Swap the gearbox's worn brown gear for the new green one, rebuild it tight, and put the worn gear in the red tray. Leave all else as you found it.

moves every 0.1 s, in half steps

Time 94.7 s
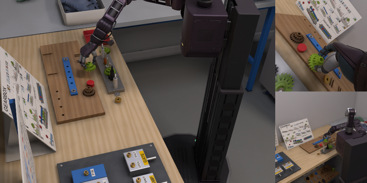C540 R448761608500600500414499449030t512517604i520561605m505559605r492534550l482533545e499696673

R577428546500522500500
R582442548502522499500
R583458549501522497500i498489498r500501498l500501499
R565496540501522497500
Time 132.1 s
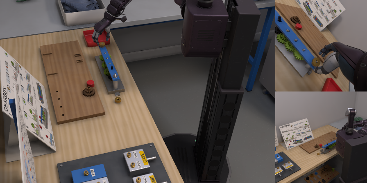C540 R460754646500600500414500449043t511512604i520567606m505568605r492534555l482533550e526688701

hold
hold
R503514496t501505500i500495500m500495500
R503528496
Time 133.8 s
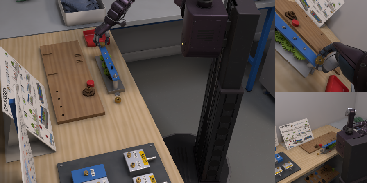C540 R460759646500600500408500460022t510521604i521555606m505556605r492533552l483533547e525691700

R501500497500540500500t505524492i497485495m499489495r500500498l500500498
R502498499500540500500t506527490i497484494m499487494r500500498l500500498
R500498500501540502500t505529489i497484494m499485494r500500498e487502491
R499498503501540502500r500500498l500500498
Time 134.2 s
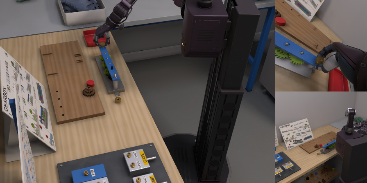C540 R460759645499600500401499487020t512521604i521553605m505556605r492533550l483533545e524692699

R501498502502538499500
R501500502502538499500m499485493r499501498l500501499
R501500502502540499500
R501498502500540500500
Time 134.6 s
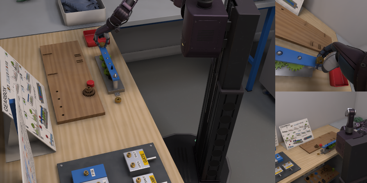C540 R460759645500600500401500514020t511521604i521553605m505556605r492534548l482534544e520693696

R502498504500540500500
R502500504502540499500t507529488r500501499l500501499
R504500503502538499500
R504498503502530499500
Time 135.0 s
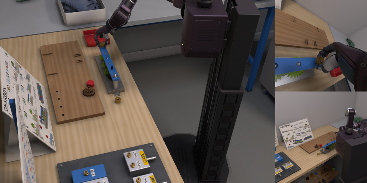C540 R459759645500600500408500539020t510522604i521552605m505557605r492535547l482535543e515694693

R504498503502522499500
R504498503502516499500
R504500503500514500500t508529489m500484493r500501500
R504500503500514500500
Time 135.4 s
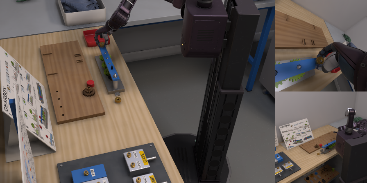C540 R459759645499600500413499549020t510522604i521552605m505557605r492535547l482535543e513695691

R504498498500498500500
hold
Rt510529489i497487495
hold
hold
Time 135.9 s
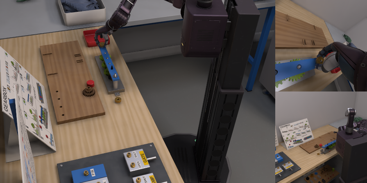C540 R459759645499600500412499547020t512522604i521552605m506557605r492536547l482535543e513695691

Rt507524492i497489496m499486494
R502496499501500497500t503509498i499496499m499495498e496488497
R502494499t500499500i500501500m500501500
R504492498t500497500i500503500m500503500
R504480500t500496500i500505500m500505500
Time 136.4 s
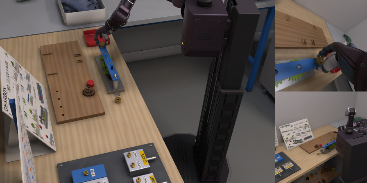C540 R459759645500600500411500547025t512519605i521554606m506559606r492536547l482535543e513693690

R504468494t501487499i500517499m500514499r500498502l500499502e497452495
R510462469500492500500t501489500i500518499m500512500r500498505l500499505e486434480
R516462440502484499500t501493500i499511500m500506500r500498505l500499503e475434465
R525468413502478499500t500499500i499502500m500499500r500500503e465436448
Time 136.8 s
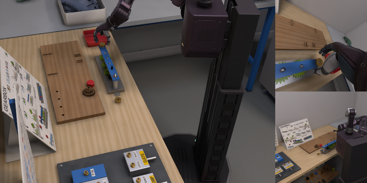C540 R461752639500600500409500542050t513509604i521571605m506571605r492534551l482534546e510683687

R528480400500478500500r500500502l500500501e459440431
R530484395500478500500i500498500r500500502e458448420
R532486394499478498500e462458419
R531488392499478498500r500500502l500500501e465460412
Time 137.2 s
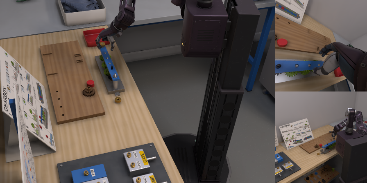C540 R467748619500600501404500527047t512509604i520569605m506569605r492533554l481534547e502672671

R532492394500478500500l501499503e469464406
R531492392500478500500e474472406
R531494392500478500500r500500501l500500501e481472398
R529498393500478500500e486480400
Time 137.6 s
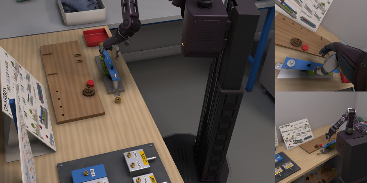C540 R473747597500600501401500512047t512509604i520569605m506569605r492533555l482533550e496665651

R530504395500478500500e487496407
R531514397499478498500l501500501e488514413
R529524398499478498500
R525544408498478501500e484554433
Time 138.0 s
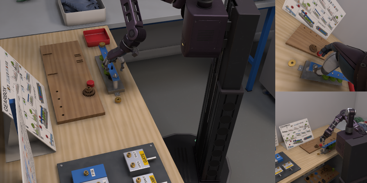C540 R479749576501600501400501496047t512509604i520569605m506569605r492533556l482533550e494667632

R523566423498478501500e476596454
R515588451498478501500e476614482
R508600474498478501500e483612497
R505592491498478501500e491594509
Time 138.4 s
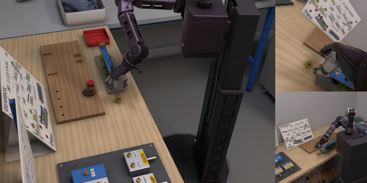C540 R482766565500600501402501481047t512509604i520569605m506569605r492533556l482533550e490687625

R504574498500480500500
R503542501500488500500e499552521
hold
R501502502
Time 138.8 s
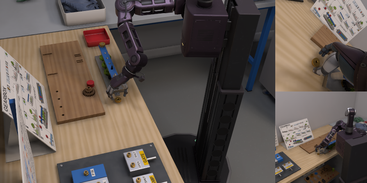C540 R482776564501600501404501472047t512509604i520569605m506569605r492533556l482533550e489698628

hold
hold
R501516497499500503500t500505500i500495500m500495500
R499532498
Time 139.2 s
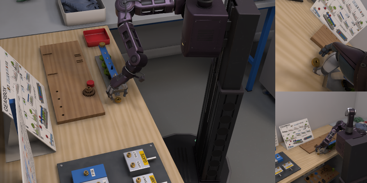C540 R482777564500600500404500472045t512510604i520568605m506568605r492533556l482533550e489699628

R502532499t500505500i500495500m500495500
R502518499t500504500i500495500m500495500
Rt500504500i500495500m500495500
Ri500495500m500495500
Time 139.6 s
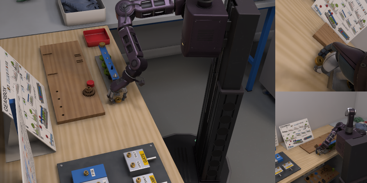C540 R482781564499600500404500472033t512515604i520561605m506561605r492533556l482533550e490703627

Rt500504500i500495500m500495500
Rt500504500i500495500m500495500
Rt500504500i500495500m500495500
Rt500499500i500495500m500499500
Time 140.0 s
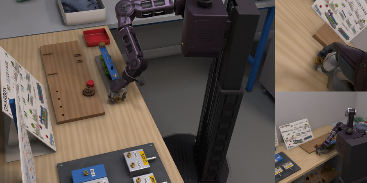C540 R482781564499600500404499472025t513518604i520556606m506557606r492533556l482533550e490702627

Rt500503499i500498499m500498499
Rt501510498i499496499m499495498r500501498l500500498
R502498499t502518496i499494498m499493497r500500497
R502494499t501514497i499495498m500494498
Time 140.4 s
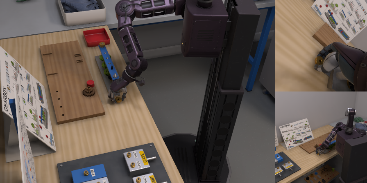C540 R482781564499600500404500472023t513520604i520555605m505556605r492534554l482533549e490702627

R500490500i499494498m500493498r500500498l500500498
R500486500r500500498
R502472499r500500498l501500498
R502452499r500500498l501501498
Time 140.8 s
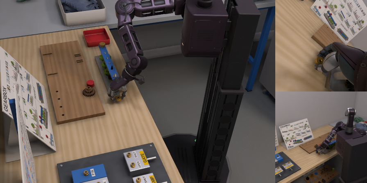C540 R482778564499600500404499472023t513520604i520555605m505556605r492534552l482533547e489700628

R502422499
R501398502500498500500t501513497r500500498l500500498
R500386513t501515496i499493498m500492497r500500498l500500498
R496394529t501517496i499492498m500491497
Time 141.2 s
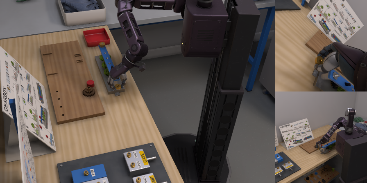C540 R482759565499600500404499471022t513520604i520555605m505556605r492534549l482534545e489686632

R491426560t501518495i499491498m500491496r500501498
R485464586l500501499
R486504582
R491526560r499501499
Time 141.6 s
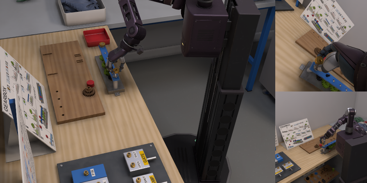C540 R479750580499600499404499471022t513520604i521554605m506555605r492534548l482535543e491679648

R498524528
R501510506
hold
hold
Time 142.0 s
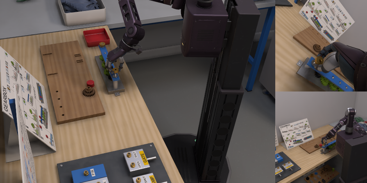C540 R479754584499600500404499471022t512520604i521554605m506555605r491535547l482535543e492681652

hold
R499504498
R498508496501500497500
R500510496
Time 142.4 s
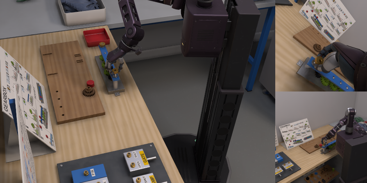C540 R478755584501600500404501471022t512520604i521554605m506555605r491535547l482535543e492681651

R501508497500500500500
R501510497
R502510499
R502510499
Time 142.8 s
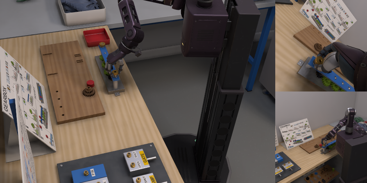C540 R478757584500600500404500471022t512520604i521554605m506555605r491535547l482535543e491683651

R502508499
hold
R501502497
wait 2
R502502499t501514497i499494498m499494498r500501500
Rt500505499i499498499m500498499
Rt500499500i500501500m500501500r500499500
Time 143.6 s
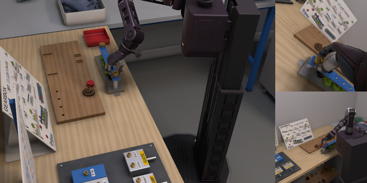C540 R478758583500600500404500471023t513519604i520555605m506556605r491536547l482535543e491684651

Rt500497500i500503500m500503500r500499500
R490502487t500495500i500505500m500505500
R476502474t500489500i500514500m500512500r500500503l500499501
R466500465t500490500i500511500m500509500r500499503l500498504
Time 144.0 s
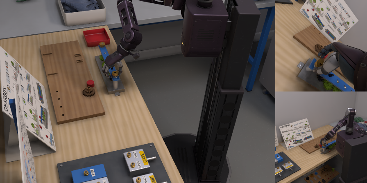C540 R476759581500600500404500471045t512506604i521564606m506565605r492534549l482534544e491684649

R459500469r500499506l500499504e496494473
R455500488t501503500i499501500
R457498516t499507500l500500501
R479498545t495509500r500500502l500500501
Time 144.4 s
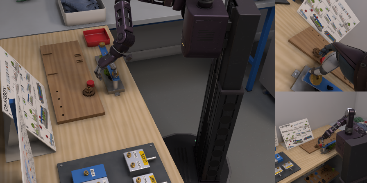C540 R468758579500600500404500471049t523506604i520568605m506568605r492533554l482533547e490684647

R508500560t490508500l500500501
R537504547t489501500l500500501
R556506516t486491500r500500501l500500501
R546502476t493488500l501500501
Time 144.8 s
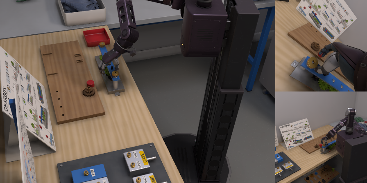C540 R474759586500600500404500471042t510513604i520567605m506568605r492533555l481533549e492683653

R519498451t496492500
R488500451t502496501l501500501
R468500464t506501501
R454500491t508507501
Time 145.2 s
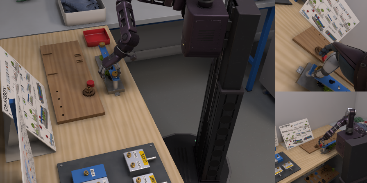C540 R472758578500600500404501471056t513499604i520567605m506568605r492533555l482533549e490684646

R453500518t503512500
R477500544t498514500
R508502560t492511500
R537504547t489502500
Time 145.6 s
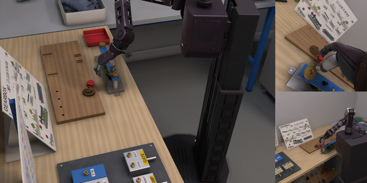C540 R468758585500600500404500472031t517523603i520567605m506568605r492533555l482533550e491684652

R553504515t488491501
R544502477t494487501
R519500451t497490500
R488500451t501493500e491498458
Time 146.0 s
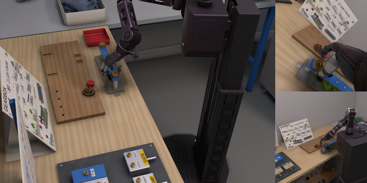C540 R475759581500600500404500471050t504505603i520567605m506568605r492533555l482533550e491685650

R467500463t506499501e495494467
R453498489t508505501
R452500516t504510501
R475500545t498513500
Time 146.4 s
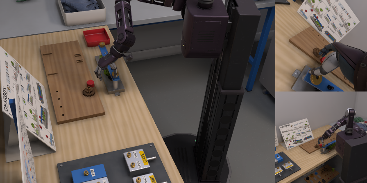C540 R468758579500600500404500471050t523505604i520567605m506568605r492533555l482533550e490684647

R507500561t491511500
R536502547t489503500
R552506517t487492501
R545504479t493487501
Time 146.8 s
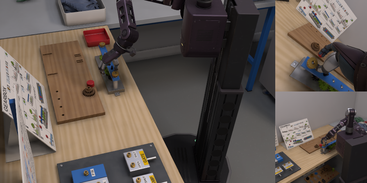C540 R474759586500600500404500471039t509516604i520567605m506568605r492533555l482533550e492684653

R520500453t497489500
R490500450t500493500
R467500463t505498500
R456500490t508506501
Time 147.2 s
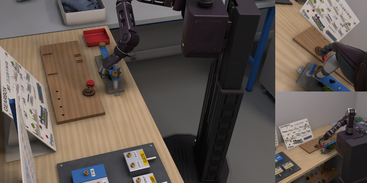C540 R472759578500600500404501471056t512498604i520567605m506568605r492533555l482533550e490685646

R452500516t504511500
R473502546t498512500
R504500560t491512500
R534502548t487505500
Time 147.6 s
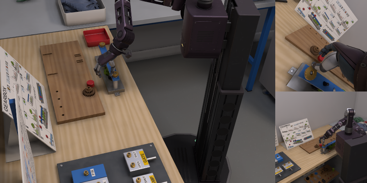C540 R468758584500600500404500472031t520523603i520567605m506568605r492533555l482533550e491684652

R551506520t487493501
R546506481t490486501
R524502451t495486501
R491500447t500491500
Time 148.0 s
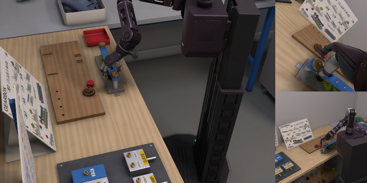C540 R475759581500600500404500471049t501505603i520567605m506568605r492533555l482533550e491685650

R468500460t506496501
R456498490t510504502e499492494
R450500517t506510501
R473502546t499513500
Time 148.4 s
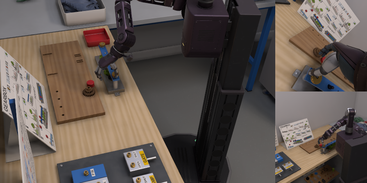C540 R468759579500600500404500471054t524501604i520567605m506568605r492533555l482533550e490685647

R504502560t492514500
R532502549t487509500
R547506524t483497501
R544508490502490499500t484484503
